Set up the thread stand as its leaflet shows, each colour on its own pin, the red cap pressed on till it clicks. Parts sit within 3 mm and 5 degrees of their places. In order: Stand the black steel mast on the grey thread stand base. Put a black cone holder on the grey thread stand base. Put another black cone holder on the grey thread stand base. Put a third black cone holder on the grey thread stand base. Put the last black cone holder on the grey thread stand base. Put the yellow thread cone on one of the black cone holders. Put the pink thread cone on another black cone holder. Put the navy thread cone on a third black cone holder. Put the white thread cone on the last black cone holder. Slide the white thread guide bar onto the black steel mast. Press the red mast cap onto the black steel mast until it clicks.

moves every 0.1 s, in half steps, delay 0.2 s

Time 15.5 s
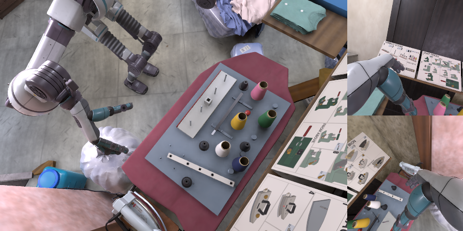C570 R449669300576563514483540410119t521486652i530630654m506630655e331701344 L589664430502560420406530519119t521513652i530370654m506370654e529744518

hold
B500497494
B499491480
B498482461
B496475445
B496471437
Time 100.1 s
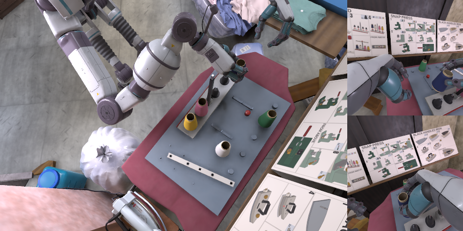C570 R542685366565573522533499405035t521529653i534583655m509585655e419719336 L577687395463581454422500563039t521472653i534412654m509413654e550693539

R492518505
R498512500
hold
R500504500
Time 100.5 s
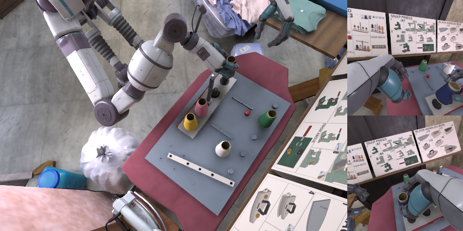C570 R539689370564573525536500407035t521529653i534583655m509585655e416721336 L577688395463581454422500563039t521472653i534412654m509413654e550693539

hold
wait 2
R496518500
R494538497502500500500
R496554498
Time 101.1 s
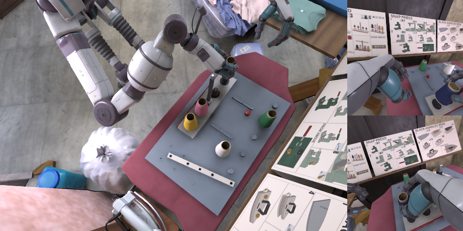C570 R539690370563573525536500407035t521529653i534583655m509585655e415722336 L577687395463581454422500563039t521472653i534412654m509413654e550693539

R498552498e470526503
R500548502
R500534500 L500500500
R500520500
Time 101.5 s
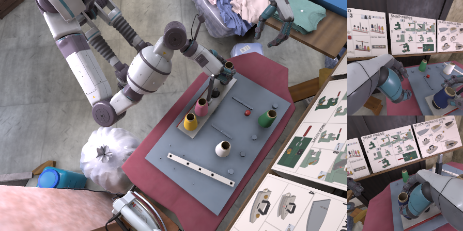C570 R538700370563573526536501407035t521529653i534583655m509585655e410728337 L577687395463581454422500563039t521472653i534412654m509413654e550693539

hold
hold
hold
Rt500510498i499495499m500495499 Lt501503500i500497500m500497500
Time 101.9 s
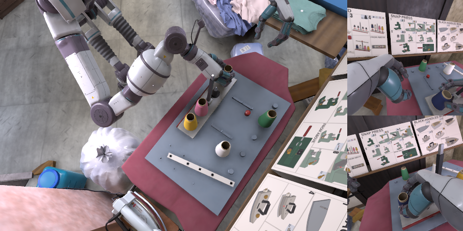C570 R538704370563573526536501407035t521529653i534583655m509585655e409729338 L577687395463581454422500563039t521472653i534412654m509413654e550693539

Rt501500500i500499500m500499500 Lt501506500i500494500m500493500
Rt500499500i500501500m500501500 Lt501509500i500491500m500491500
Lt500507500
Rt500500499i500501500m500501500
Rt500499500i500501500m500501500
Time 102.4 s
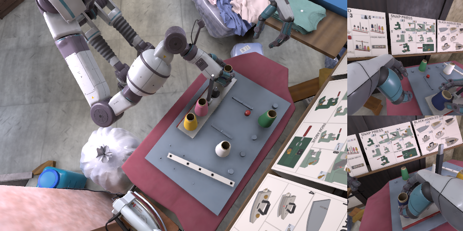C570 R538704370563573526536501407038t521527653i534585655m509586655e409729338 L577687395463581454422500563055t522479653i534404654m509404655e550693539

Rt500496500i500505500m500505500
Rt500492500i500511499m500510499
Rt500494500m500508500
Rt500497500i499506500
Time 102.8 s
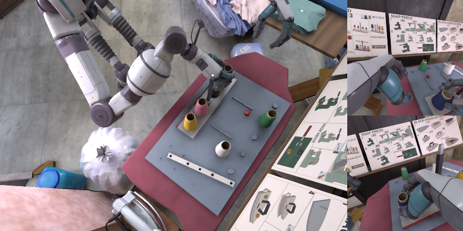C570 R538704370563573526536501407047t521523653i534590655m509591655e409729338 L577687395463581454422500563057t521481653i534403654m509403655e550693539

hold
hold
Ri500499500 L497502490
L490504473
L481508446498502502500
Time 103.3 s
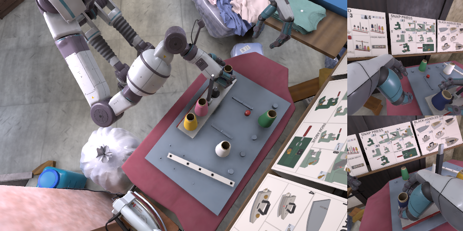C570 R538704370563573526536501407055t521520653i533596655m509596655e409729338 L577688395463581454422500563057t521481653i534403654m509403655e550693538

L471510421498504502500
R500490500 L464514403498504502500e511518417
R500470500 L463514396498504502500e510516411
R494444503 L461514394496504504500e506516408
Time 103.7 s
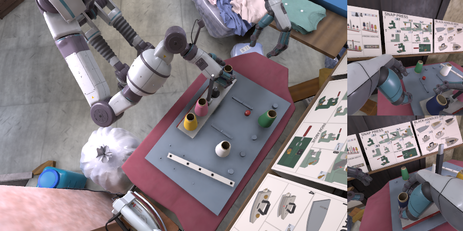C570 R538703370563573525536501407055t521520653i534595655m509596655e409729338 L572689380461580454424500564057t521481653i534403654m509403655e552696526

R483424511 L461514394
R462420521e519464486 L461514394496502502500
R437426533500498498500e507470485 L461514394496504502500
R416438523e484480479 L461514394496504502500
